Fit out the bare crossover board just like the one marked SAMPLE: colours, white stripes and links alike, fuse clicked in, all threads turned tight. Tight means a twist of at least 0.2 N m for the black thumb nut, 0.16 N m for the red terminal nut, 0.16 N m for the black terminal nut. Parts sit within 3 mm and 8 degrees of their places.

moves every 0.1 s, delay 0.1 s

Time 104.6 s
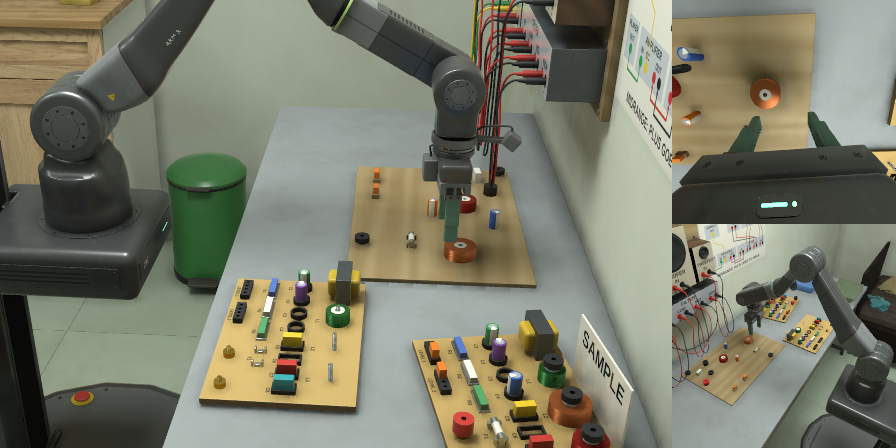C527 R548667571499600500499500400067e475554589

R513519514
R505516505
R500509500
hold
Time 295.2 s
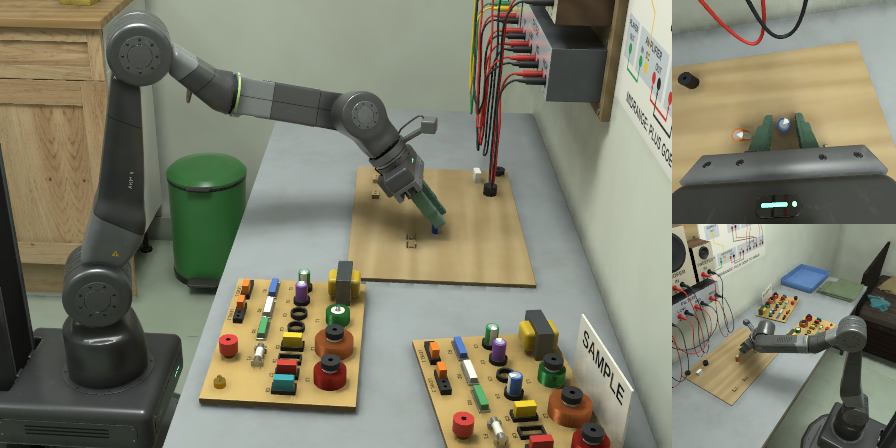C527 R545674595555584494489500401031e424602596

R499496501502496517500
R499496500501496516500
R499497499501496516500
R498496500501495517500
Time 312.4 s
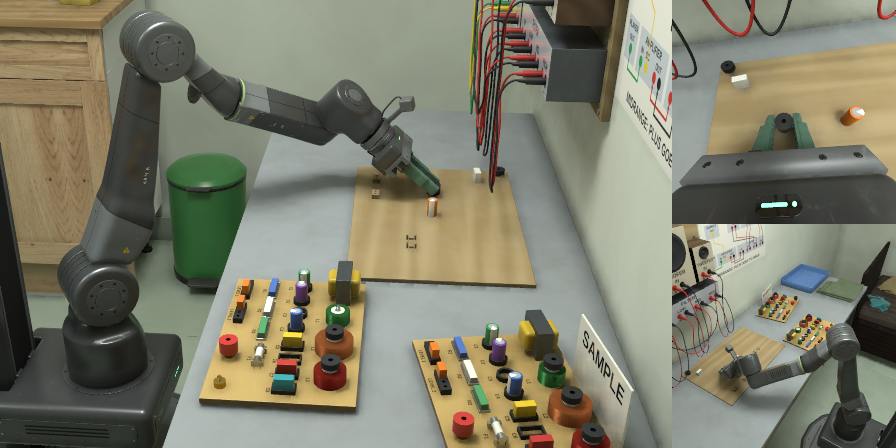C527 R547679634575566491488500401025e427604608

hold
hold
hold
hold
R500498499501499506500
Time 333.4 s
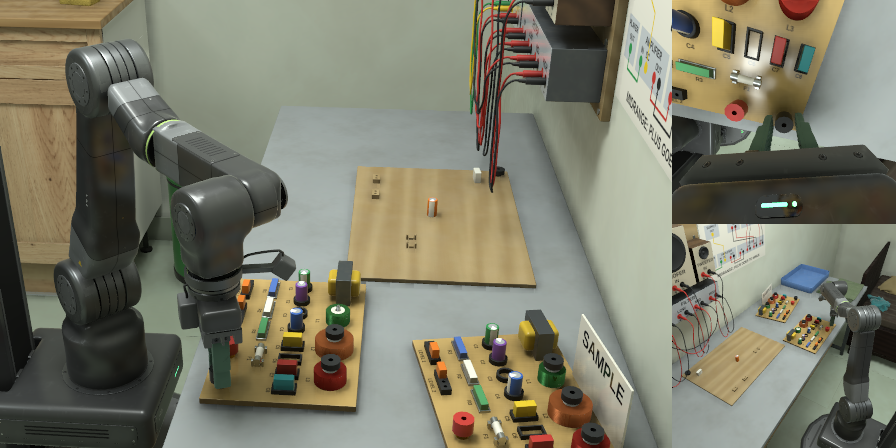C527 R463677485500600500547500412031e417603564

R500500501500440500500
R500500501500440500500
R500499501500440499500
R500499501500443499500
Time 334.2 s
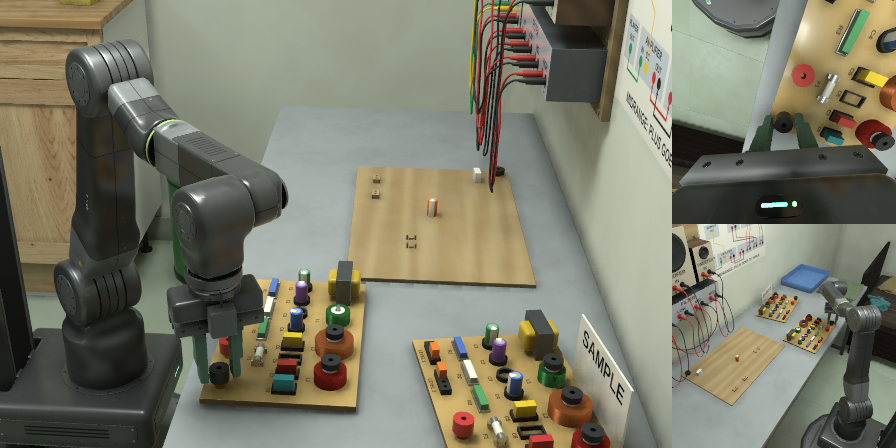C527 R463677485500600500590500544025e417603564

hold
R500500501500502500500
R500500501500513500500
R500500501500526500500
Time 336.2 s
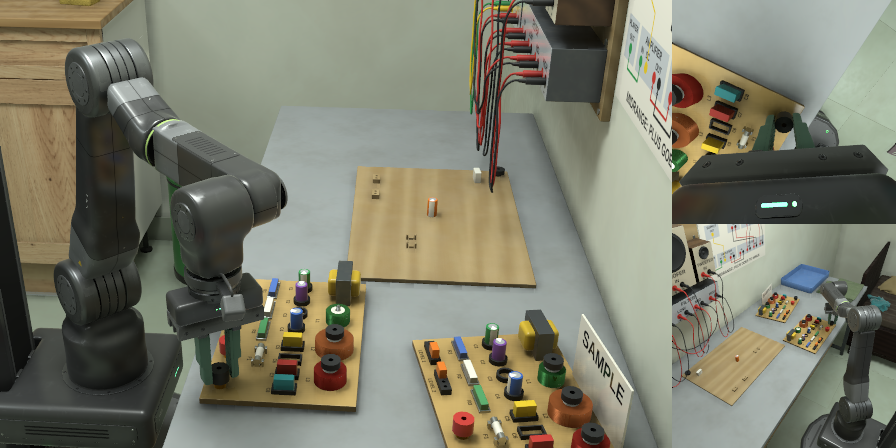C527 R463677485500600499403500476025e417603565

R500500502501560500500
R500500502500560500500
R500500502500560500500
R500500502501560500500
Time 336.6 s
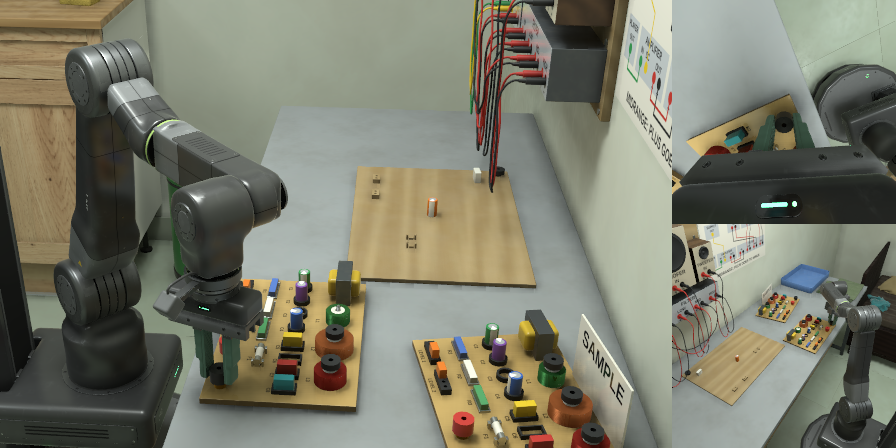C527 R462677485500600499427500569025e417603565

R500500502500560500500
R500500502500560500500
R500500502501560500500
R500500501500558500500
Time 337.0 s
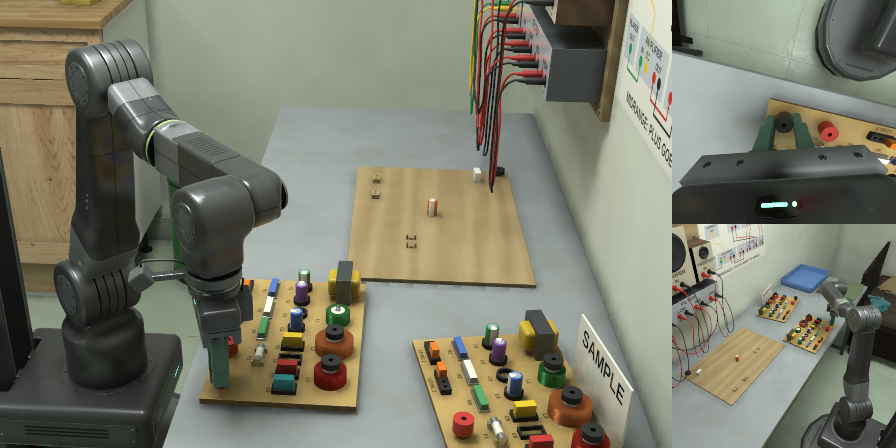C527 R462677485499600500507500600025e417603564

R500500501500547500500
R500500501500534500510
R500500501500519500506
hold
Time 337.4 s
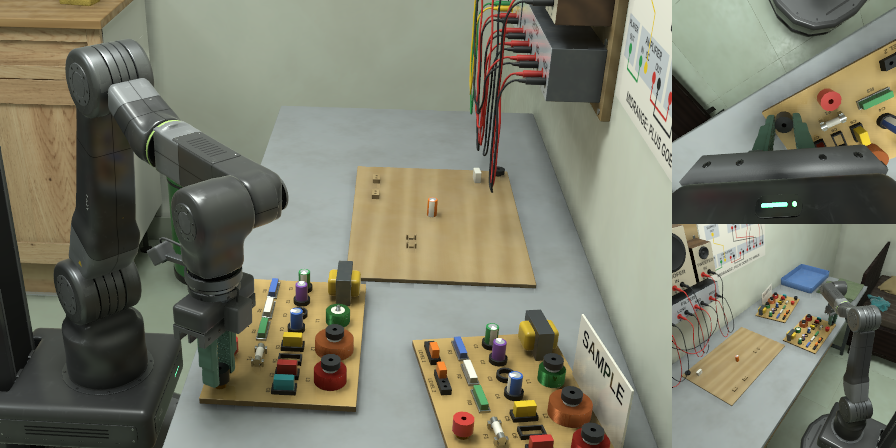C527 R462677485499600500555500583025e417603564

hold
R500499501
hold
hold
R500499501500488500500
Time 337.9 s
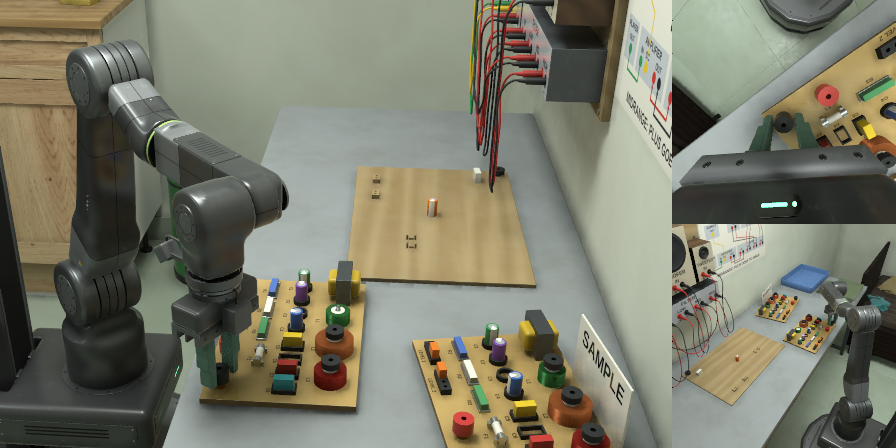C527 R463677485499600500557500582031e417603564

R500499501500473500500
R500499501500458499500
R499499501500447499500
R499499501500441500500
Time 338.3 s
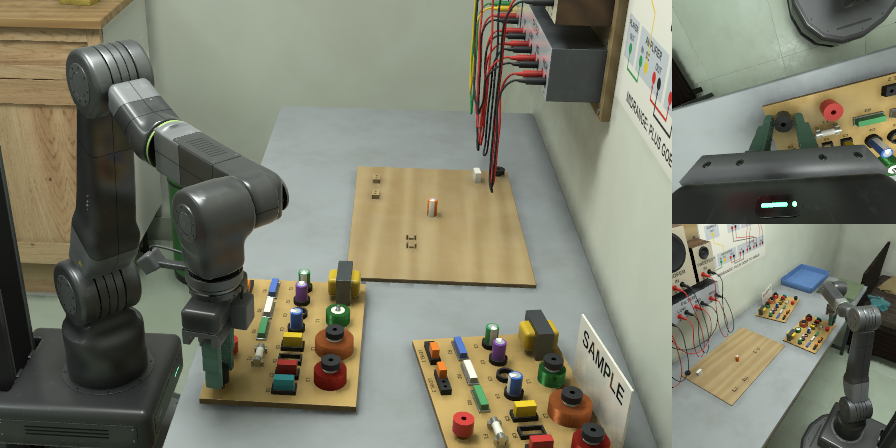C527 R463677485500600500504500600031e417603564

R500500500500440500500
R500500500500440500500
R499499501500440500500
R500499501500440500500
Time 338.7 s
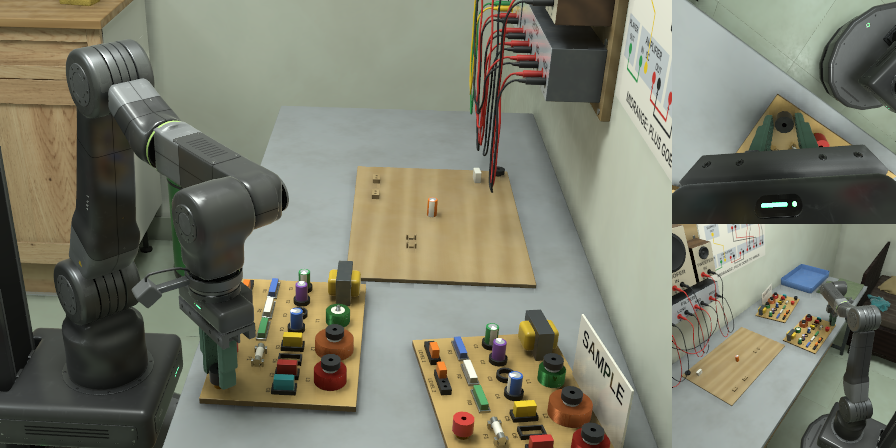C527 R463677485500600500418500557031e417603564

R500499501500440500500
R500499501500440500500
R499499501500440500500
R500499501500440500500
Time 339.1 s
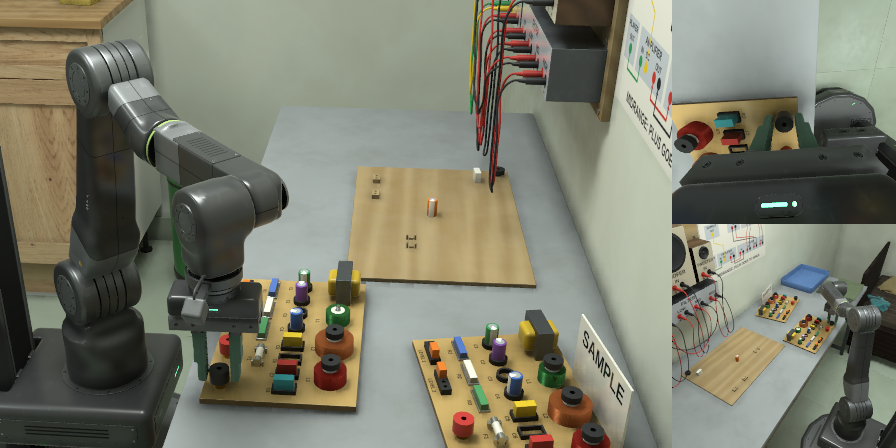C527 R463677485500600500402500482031e417603564

R500499501500440500500
R500499501500440500500
R499499501500441500500
R499499501500441500500
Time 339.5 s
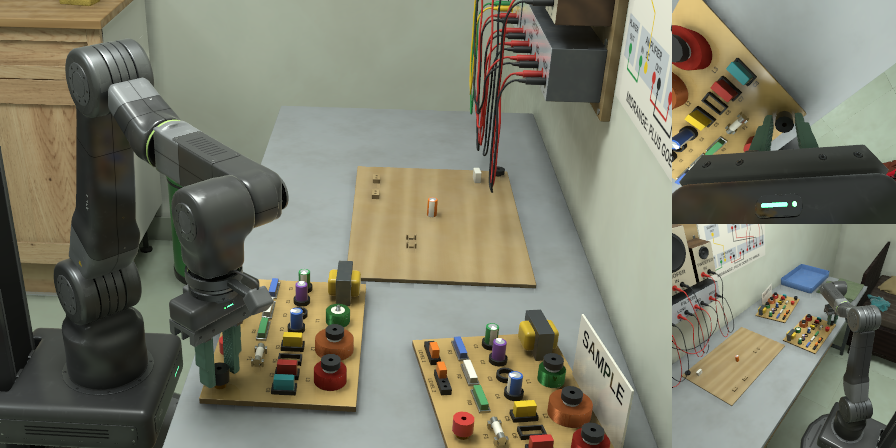C527 R463677485500600500451500413031e417603565

R500500501500440500500
R500500501500440500500
R500499501500440500500
R499499501500440500500
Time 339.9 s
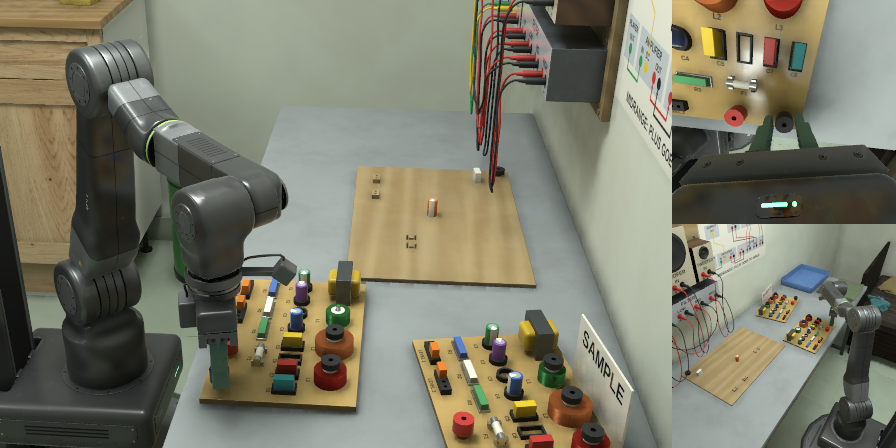C527 R463677485500600500537500407031e417603564

R500499501500440500500
R500499501500440499500
R500499501500440499500
R499499501500440500500
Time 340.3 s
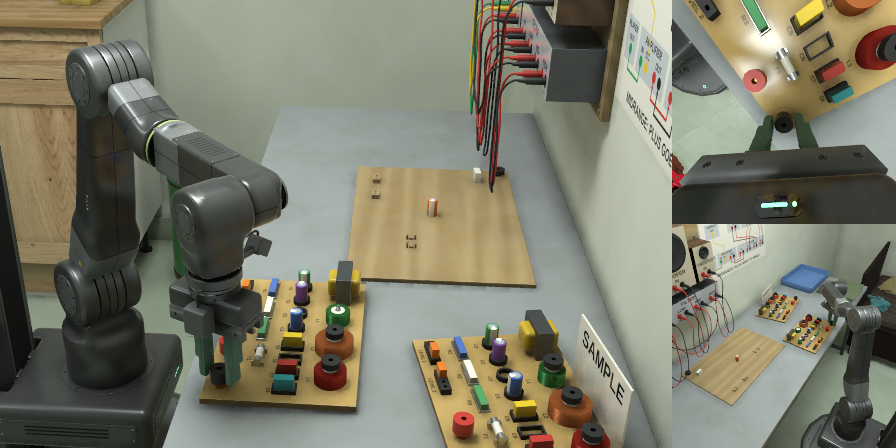C527 R463677485500600501596500470031e417603564

R499499501499442500500
R500499501500453500500
R500499501500466500490
R500500500500481500500
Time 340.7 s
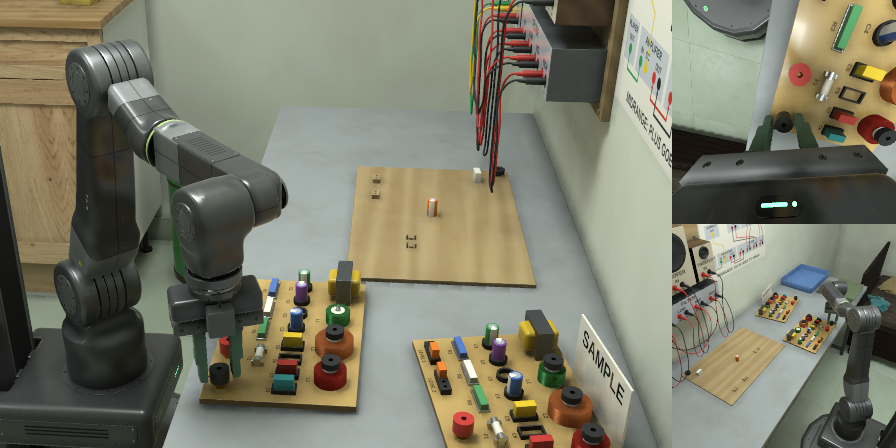C527 R463677485500600501592500539031e417603564

hold
hold
hold
hold
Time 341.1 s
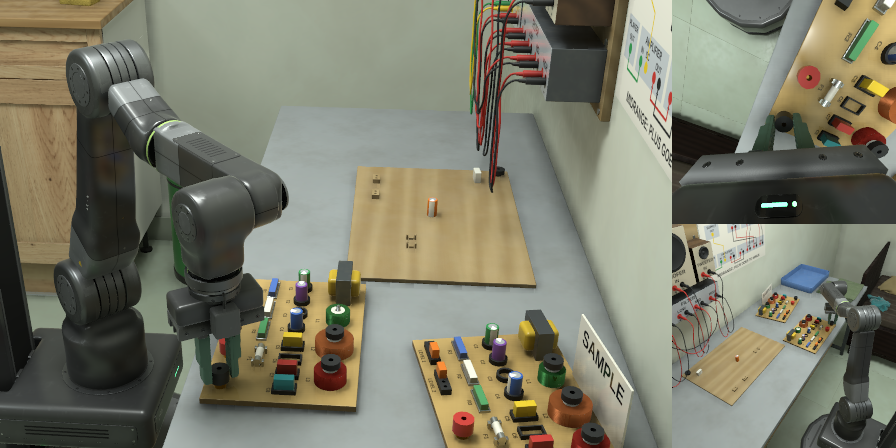C527 R463677485500600501590500544025e418603564

R500499501500502500500
R500499501500512500500
R500499501500526500500
R500499501500542500500
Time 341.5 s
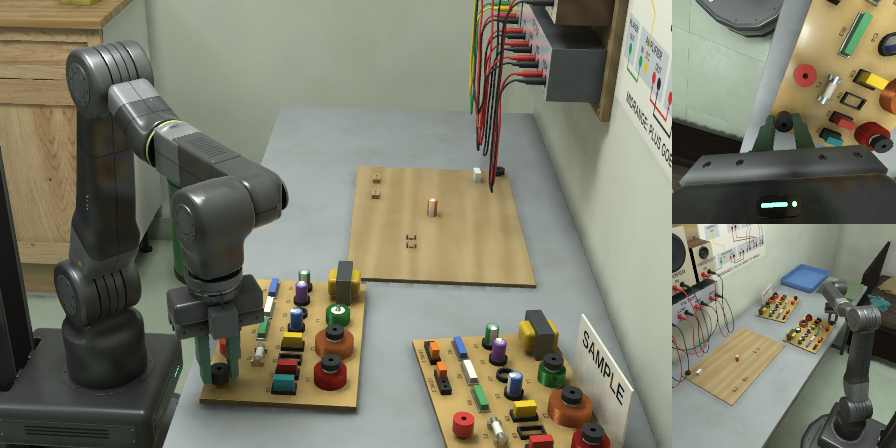C527 R463677485500600501596500527025e418603564

R500499501499553500500
R500499501499558500500
R500499501500560500500
R500499501500560500500
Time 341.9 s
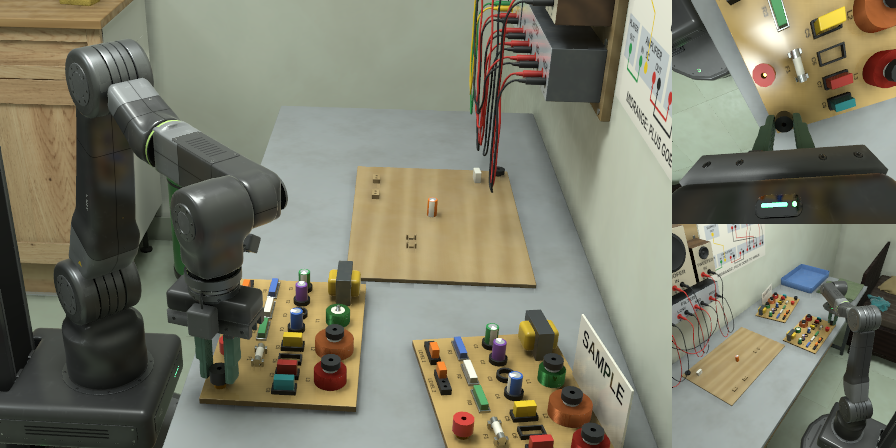C527 R463677485500600500585500447025e417603564

R500499501500560500500
R500499501500560500500
R500499501500560500500
R500499501500560500500
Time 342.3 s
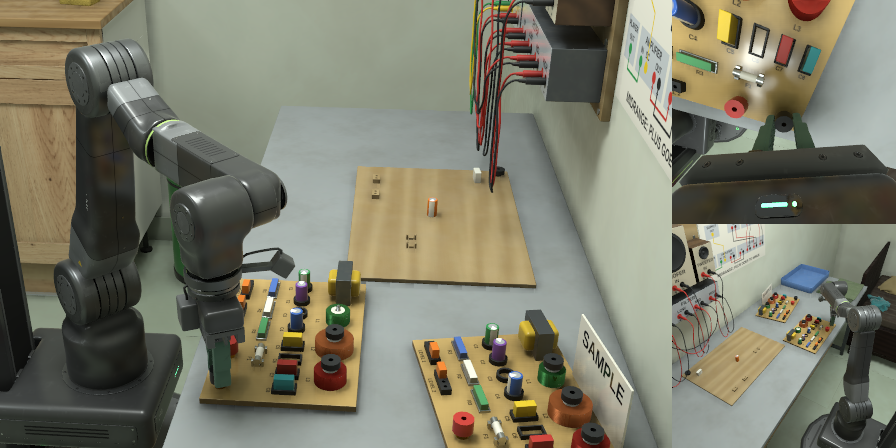C527 R463677485500600500512500401025e417603565

R500499501500560500500
R500499501500560500500
R500499501500560500500
R500499501500560500500
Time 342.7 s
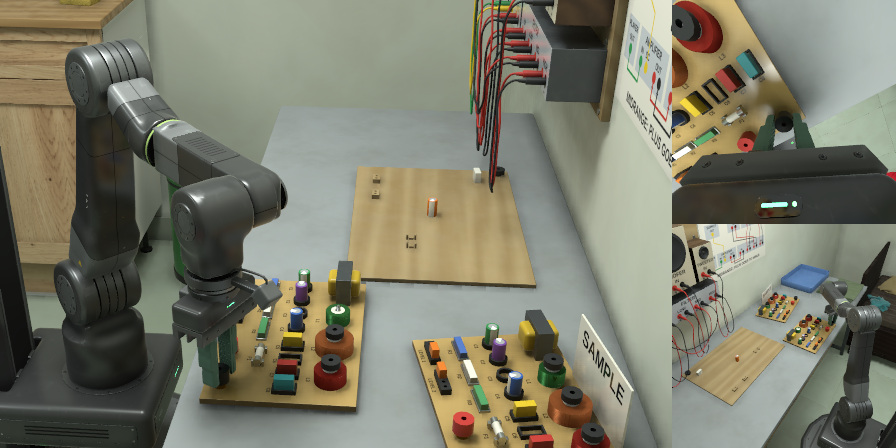C527 R463677485500600500423500436025e417603565

R500499501500560500500
R500499501500560500500
R500499501500560500500
R500499501500560500500
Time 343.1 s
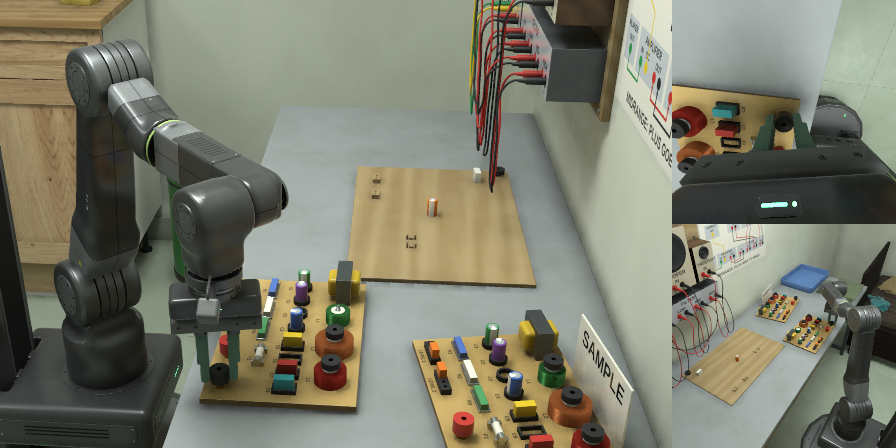C527 R463677485500600500400500509025e417603565

R500499501500560500500
R500500501500560500500
R500500501500560500500
R500500501500560500500
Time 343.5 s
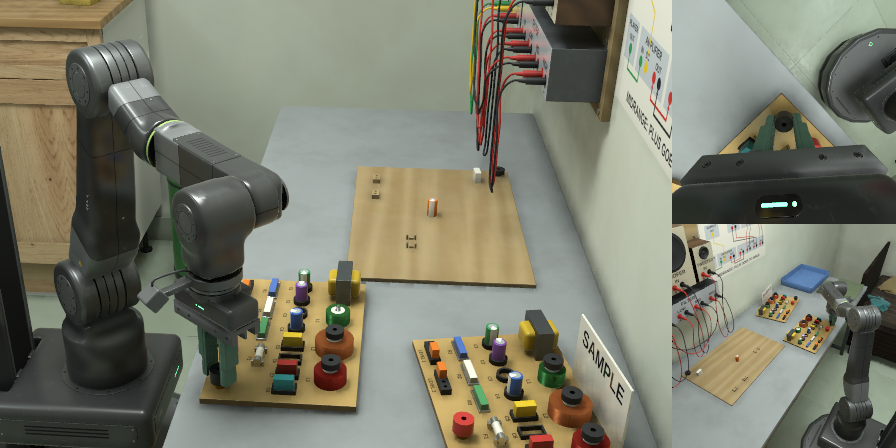C527 R463677485499600500444500583025e417603564

R500500501500560500500
R500500501500560500500
R500500501500558500500
R500500501500547500500
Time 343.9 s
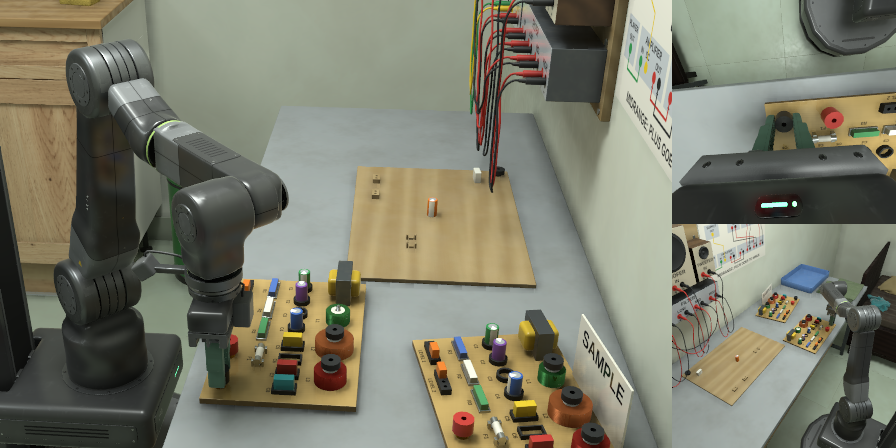C527 R463677485500600500536500593025e417603564

R500500501500534500510
R500500501500519500506
hold
hold
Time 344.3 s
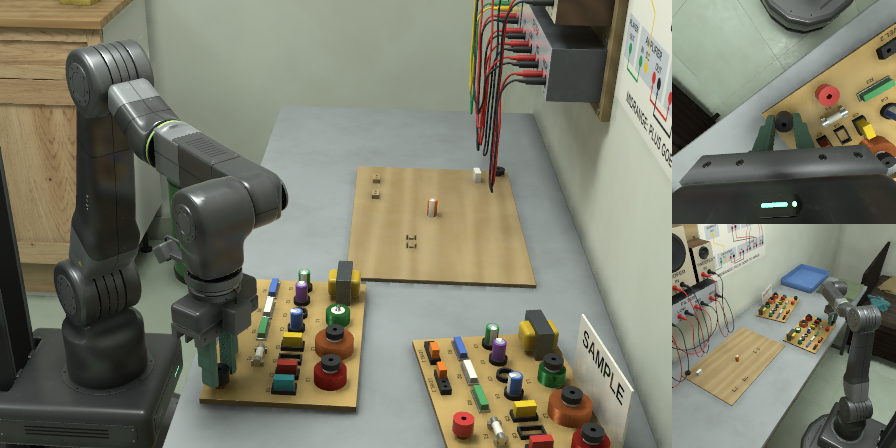C527 R463677485500600500557500582031e417603564

R500499501500500500500
hold
R499499501
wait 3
R500499501500488500500
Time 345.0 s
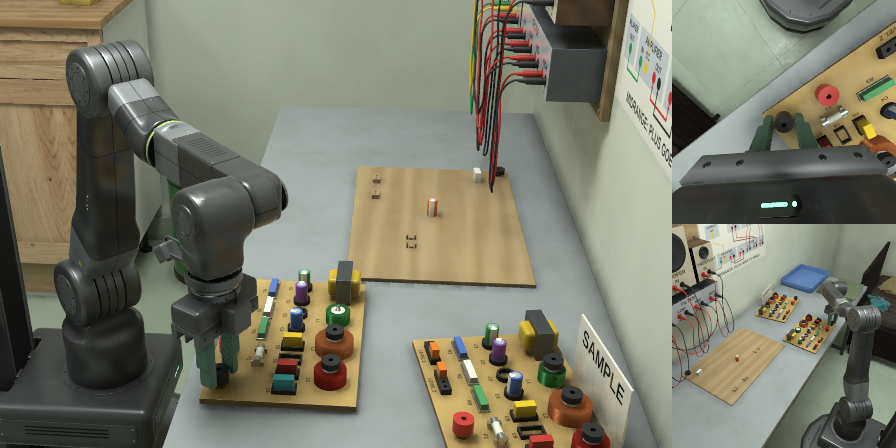C527 R463677485500600501557500582031e417603564

R500499501500474500500
R500499501500460500500
R500499501500449500500
R500499501500443500500
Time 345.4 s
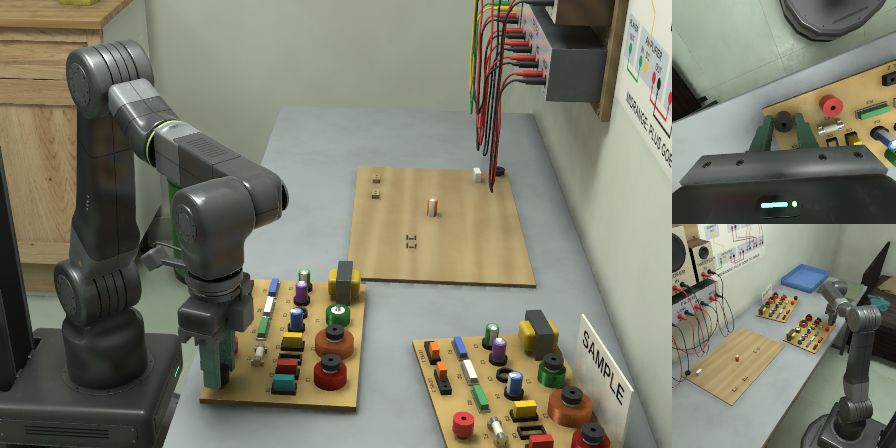C527 R463677485499600501516500599031e418603564

R499500501500442499500
R499500501500442499500
R499499501500442500500
R500499501500442500500
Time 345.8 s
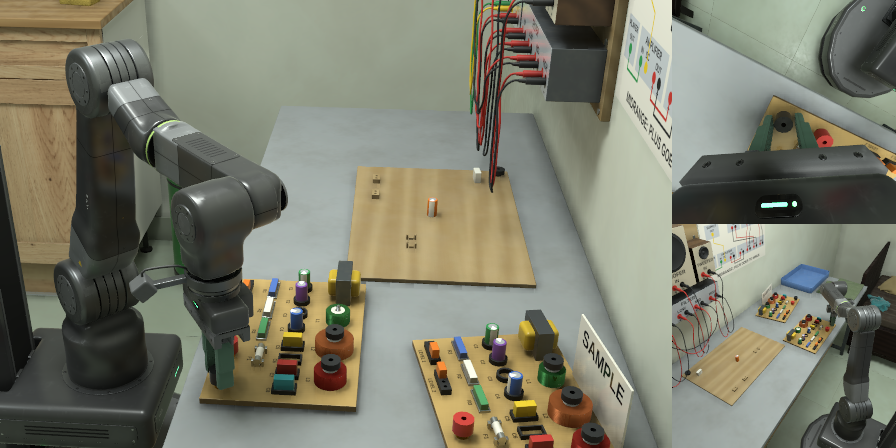C527 R463677485500600500428500569031e417603564

R500499501500443500500
R500499500500443500500
R500499501500442500500
R500499501500442500500
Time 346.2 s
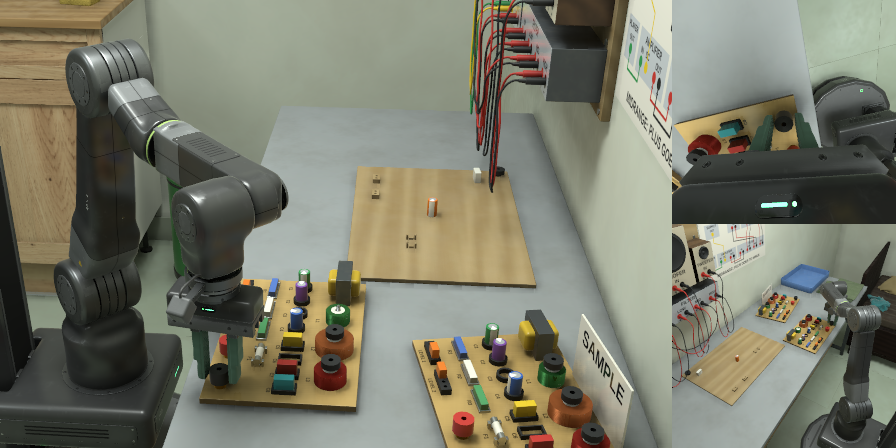C527 R463677485500600500400500502031e417603564

R500499501500442500500
R499499501500442500500
R499499501500442500500
R500499501500443499500
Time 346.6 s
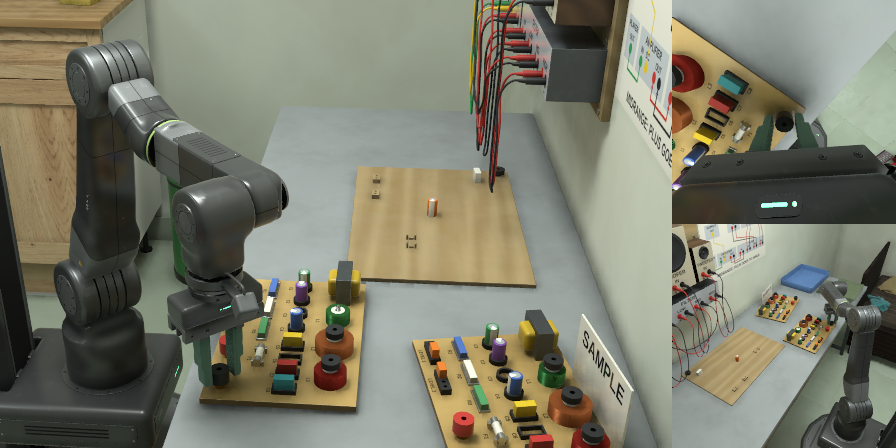C527 R463677485500600500442500419031e417603565

R500500501500443499500
R499499501500442500500
R499499501499442500500
R500499501499442500500
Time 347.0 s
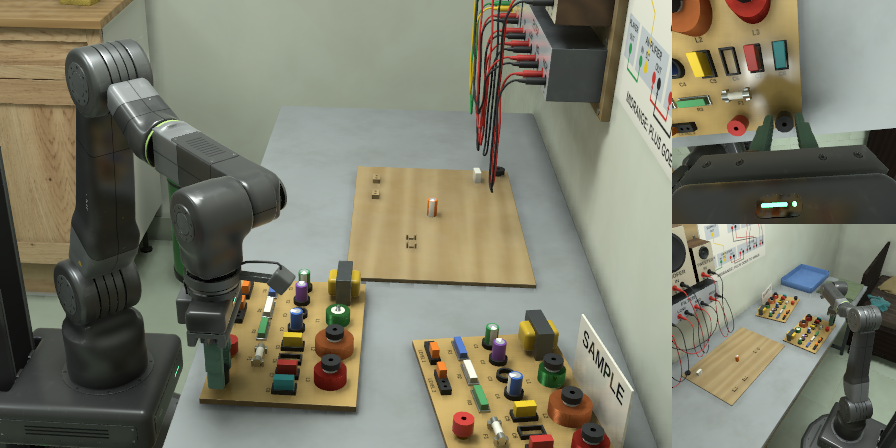C527 R463677485500600500513500401031e417603565

R500499501500444500500
R500499501500454500500
R500500500500467500488
R500499501500482500500
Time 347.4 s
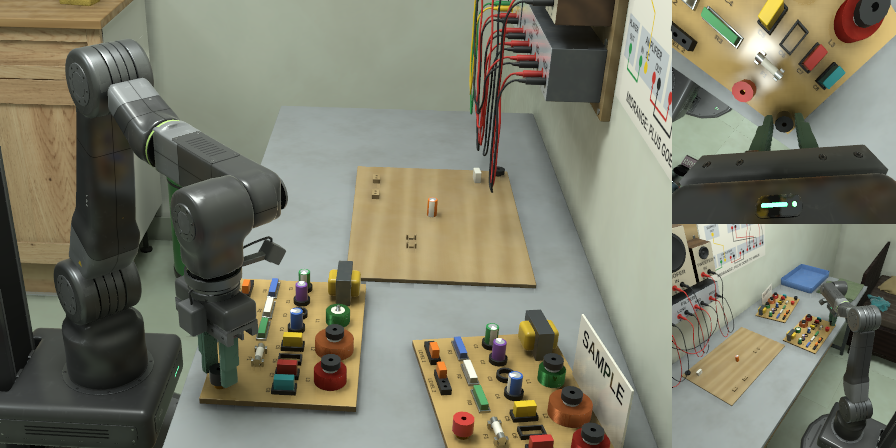C527 R463677485500600500576500435031e417603564

hold
R499499501
R499499501499502500500
R499499501499513500500
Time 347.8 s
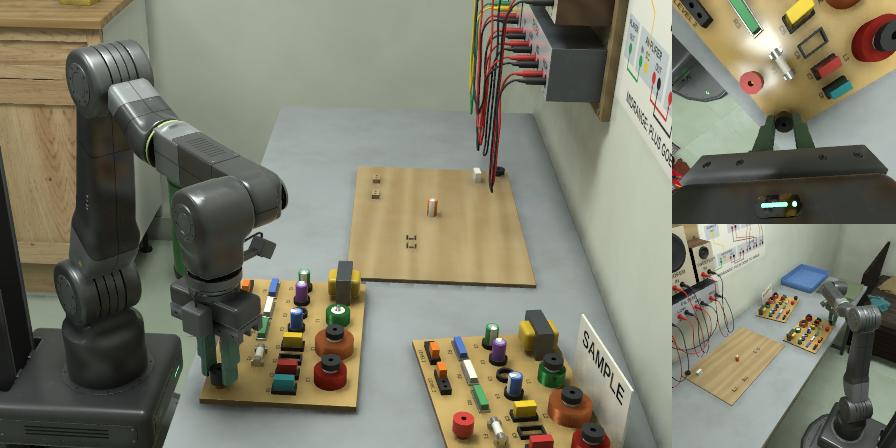C527 R463677485500600500582500443024e417603564

R500499501500526500500
R500499501500541500500
R499499501500553500500
R499499501500559500500
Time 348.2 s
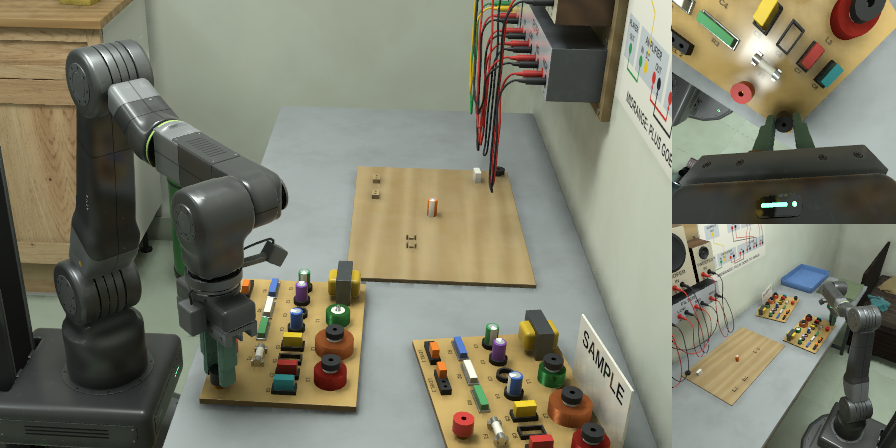C527 R463677485500600500548500412024e417603564

R499499501500560500500
R499499501500559500500
R499499501500559500500
R499499501500560500500
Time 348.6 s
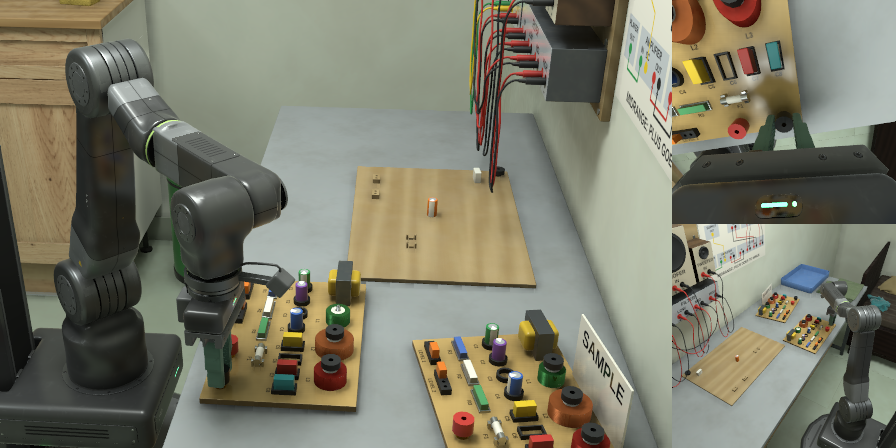C527 R463677485500600500463500407024e417603564

R499499501500560500500
R499499501500560500500
R499499502500560500500
R499499502500560500500
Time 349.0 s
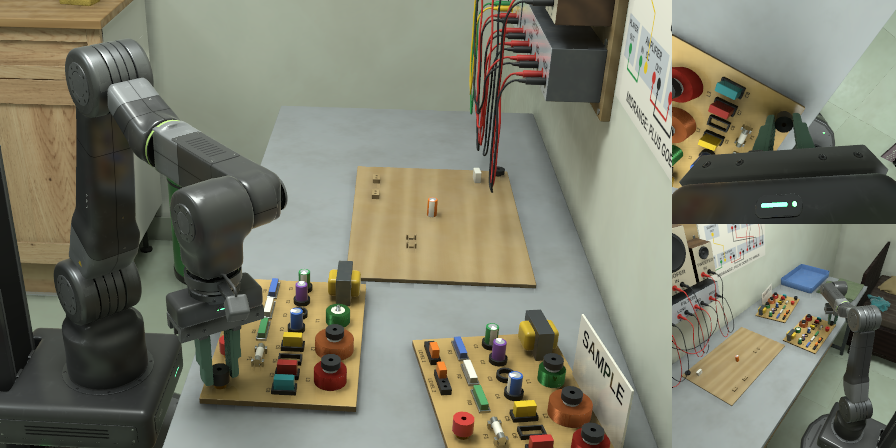C527 R463677485500600499402500481024e417603565

R500499502500560500500
R500499502500559500500
R500499502500559500500
R500499502501560500500
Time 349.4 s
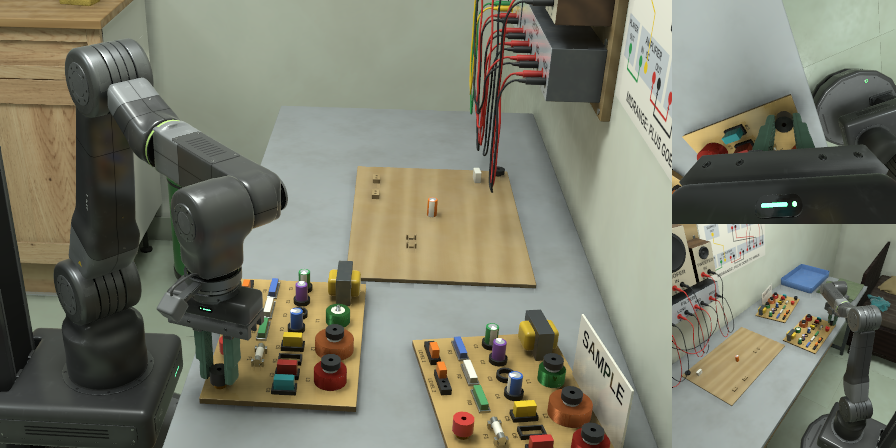C527 R463677485500600499416500554025e417603565

R500499501501559500500
R499500501500549500500
R499500501500535500510
R500500501500520500508
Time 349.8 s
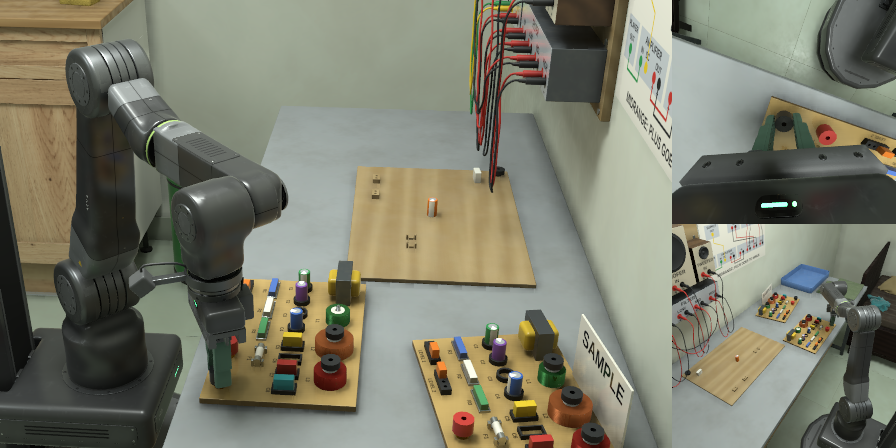C527 R463677485500600500481500598026e417603564

hold
hold
hold
hold
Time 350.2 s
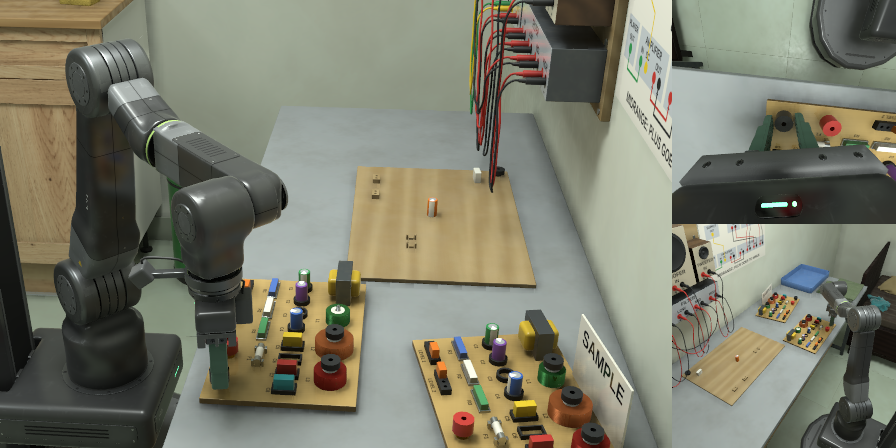C527 R463677485500600500488500599034e417603564

hold
hold
R499490501
R500481502
R503474507
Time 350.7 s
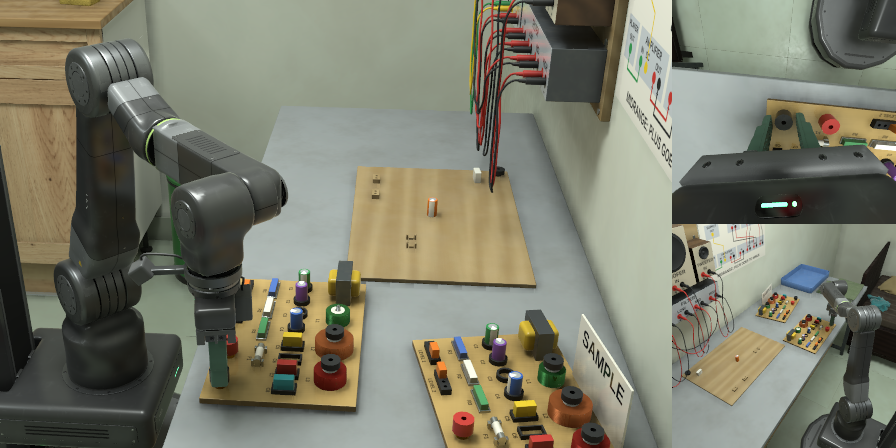C527 R463674485500600500488500599034e417603565

R508473515500498501500
R515478530499488504500
R521487542498477507500
R523494548497472509500
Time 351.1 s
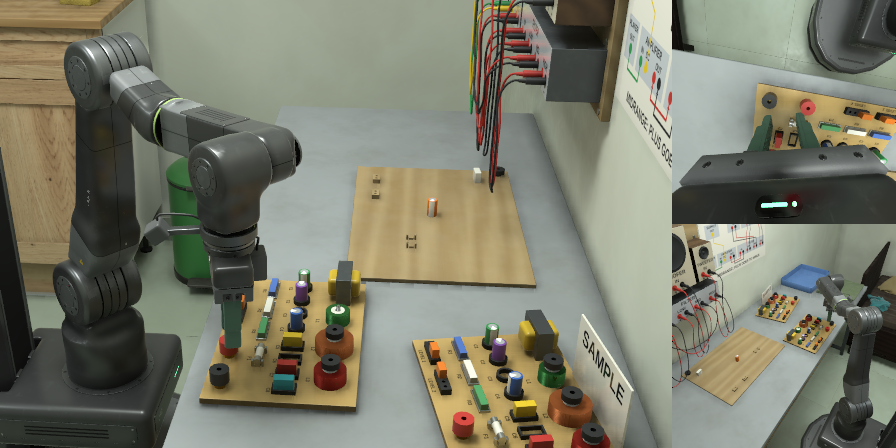C527 R469665497495600498471500596034e416601572

R524498549497471508500
R525499549496471508500
R525499548495470507500
R526499548494470506500
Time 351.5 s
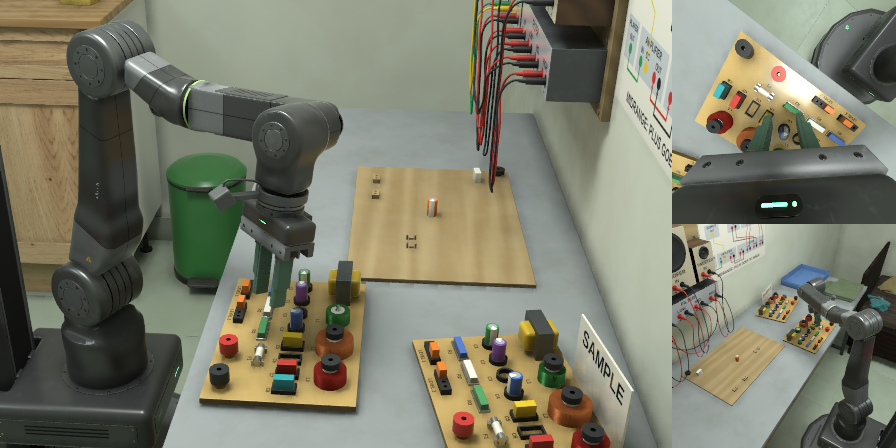C527 R481664520485598485429500570034e415600580

R526499548494471506500
R527499548493471505500
R527499547492471504500
R528499547492471503500
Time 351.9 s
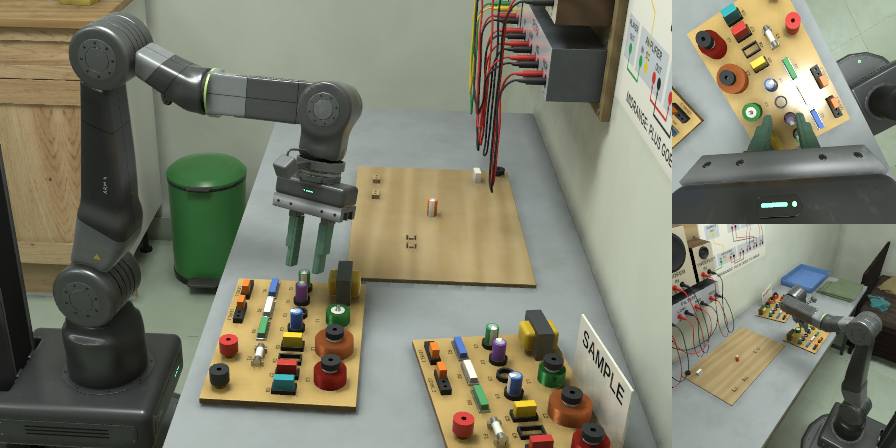C527 R493664540488594467406500533034e413599587

R528499547492471502500
R529499547492471501500
R529499547492471500500
R530499548492471499500
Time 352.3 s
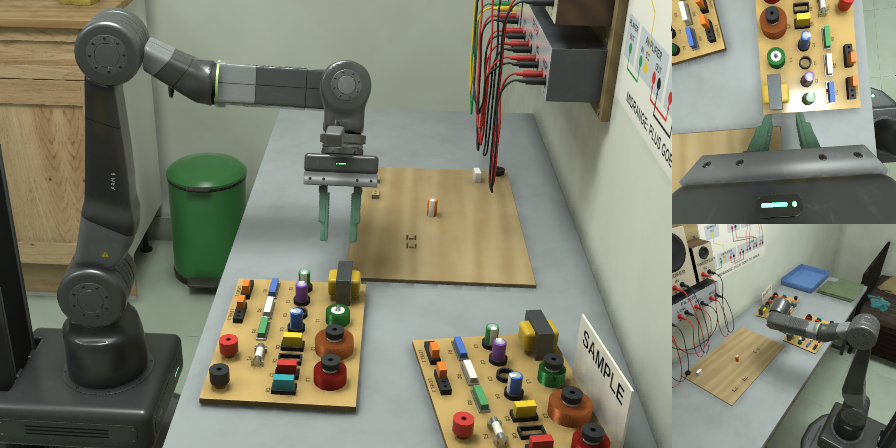C527 R504664558501589455400499496034e413599592

R530499548492471498500
R531498549492470497500
R531499549492470496500
R532499550493471495500
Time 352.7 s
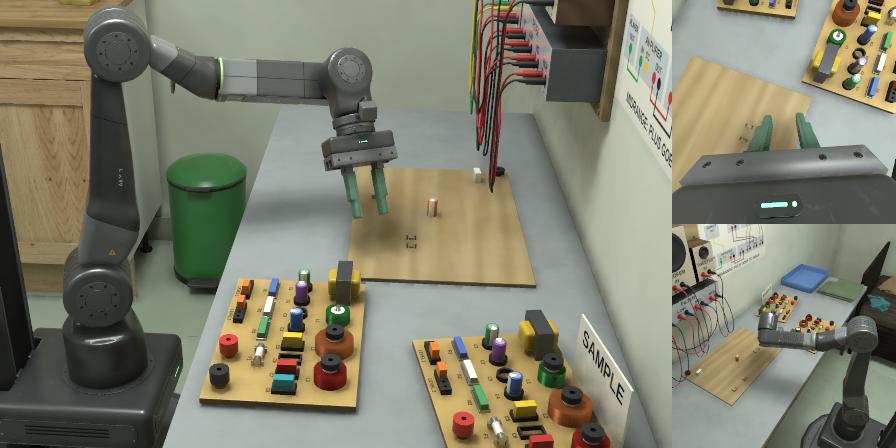C527 R519663582529582450414499449034e414599596

R532499550494471494500
R532498551494470493500
R531498551494470493500
R531498552496471492500
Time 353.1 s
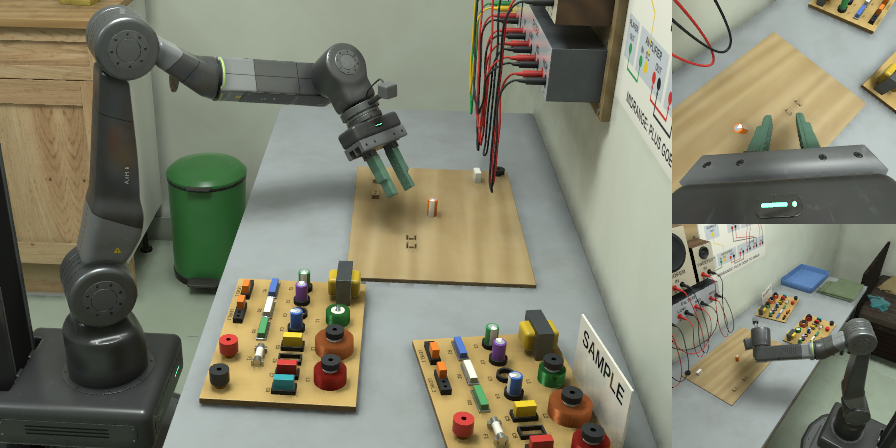C527 R531662601553574459439499420034e415600600

R531498553497471492500
R531498553497470491500
R531498553498470491500
R530498554499470491500
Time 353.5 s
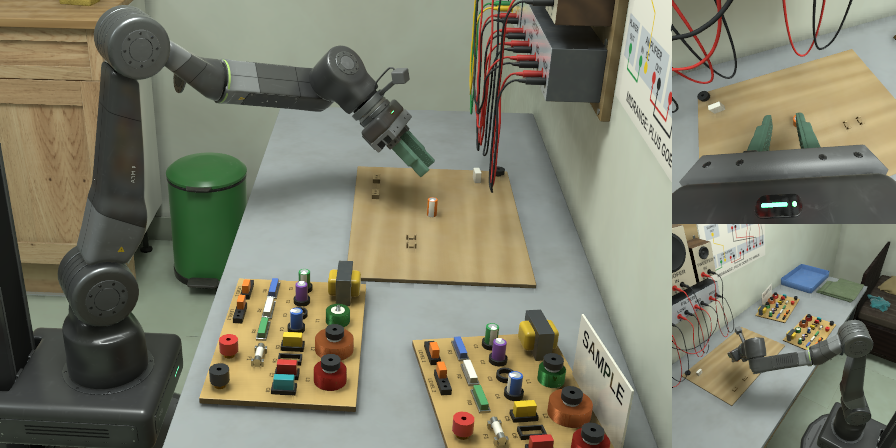C527 R545662625574565483478499402034e419601603

R530499554500470490500
R530501552502472490500
R531504547502475492500
R532512534502485495500
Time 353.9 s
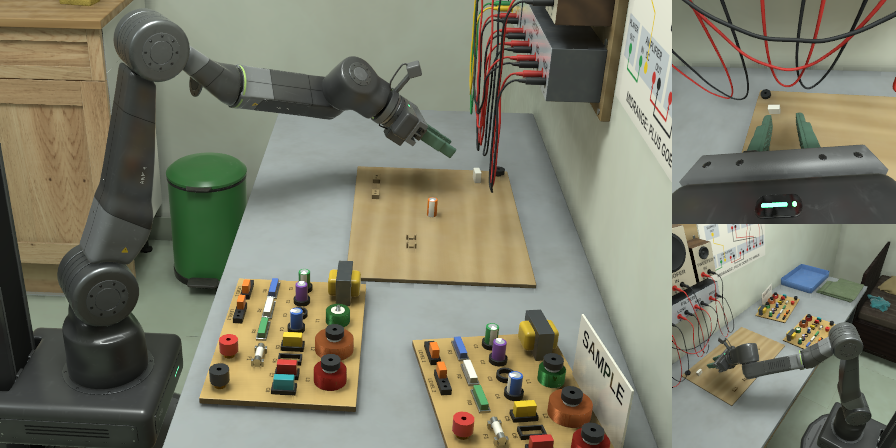C527 R557663648582555515519499402034e428604608

R531518520
R526519510
R518514504
R509507500
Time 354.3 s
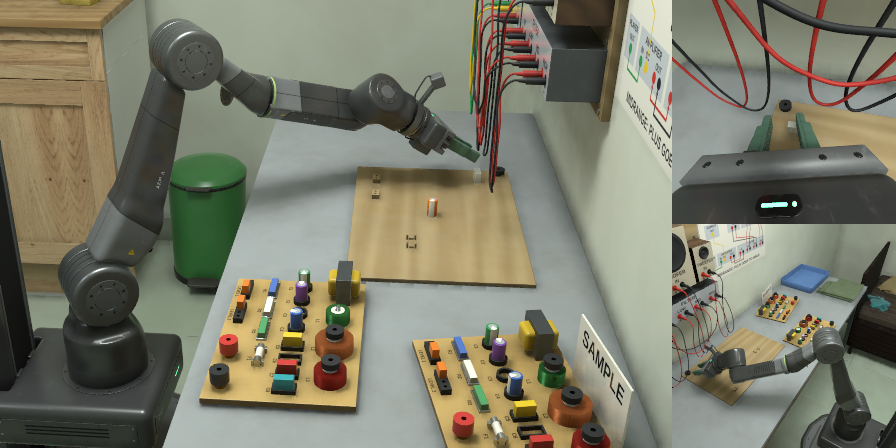C527 R568670654582554519523500403034e439609613

hold
R499498499
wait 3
R499499498
R499498497
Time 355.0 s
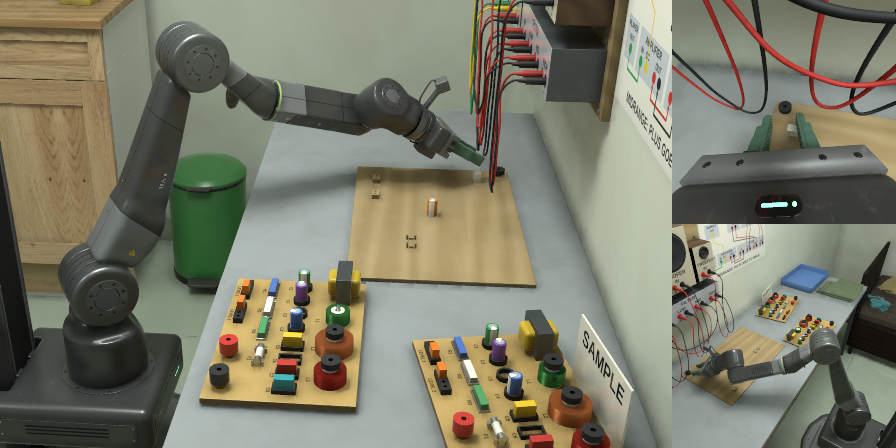C527 R569671654582553520523500403034e440610614

hold
hold
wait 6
R503502501
R506504501500499500500
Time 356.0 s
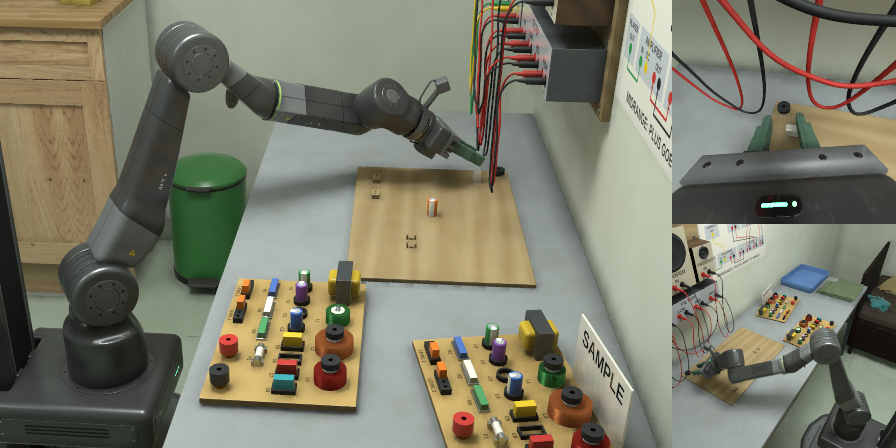C527 R569671654582553520523500403034e440610614

R508506502
R509505502
R509506502
R509505501
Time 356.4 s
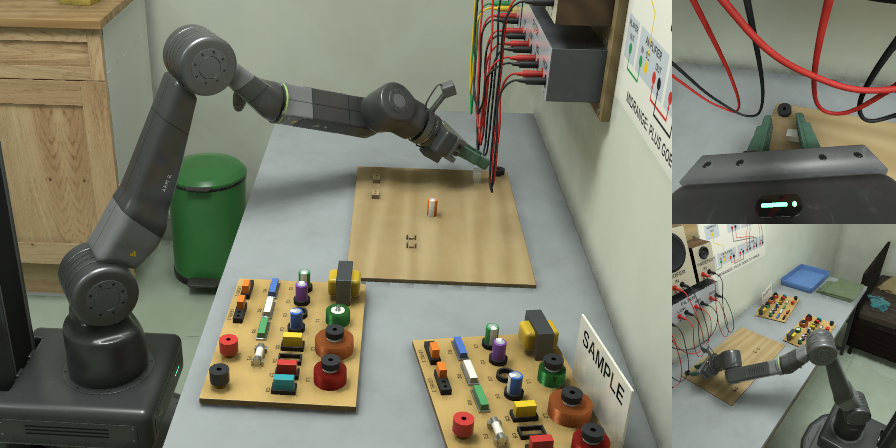C527 R573674655582554520524500403034e444612615

R509505501
R509505501
R509504502
R509505502
